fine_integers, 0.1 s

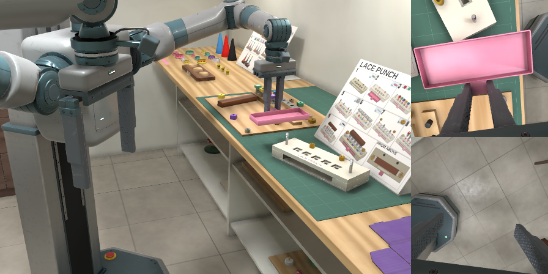R 400 -450 1072, 0 0 -100, 0 -100 0, 128. L 510 350 915, 0 1 -100, -77 -63 0, 27. Base. Camera 774 -987 1382, -32 86 -39, 94 35 0
39992,-45011,107219,-31409,-8,40,12800,50998,35011,91473,-28324,13424,96,2678,0,0,0

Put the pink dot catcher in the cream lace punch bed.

39998,-45020,107206,-31401,-8,20,12800,52687,30186,91690,-30185,8717,-34,14,2,0,1
